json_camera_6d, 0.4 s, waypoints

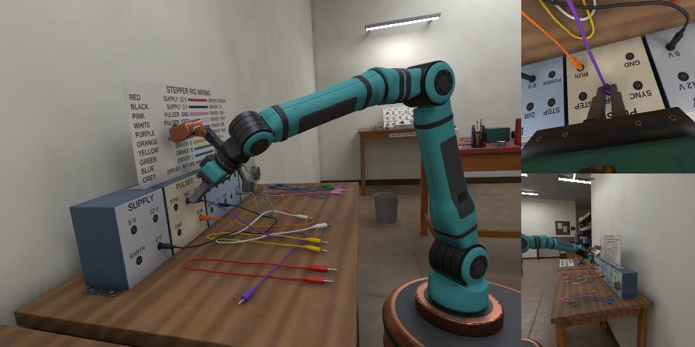R -166 61 803, -64 68 35, -30 20 -93, 11. Camera 310, -9 -98 -18
{"arm": {"position": [-0.166, 0.061, 0.803], "rotation": [0.709, 0.702, -0.071, -0.296, 0.204, -0.933], "gripper": 0.011}}

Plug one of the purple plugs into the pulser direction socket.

{"arm": {"position": [-0.173, 0.061, 0.806], "rotation": [0.701, 0.709, -0.073, -0.303, 0.204, -0.931], "gripper": 0.000}}
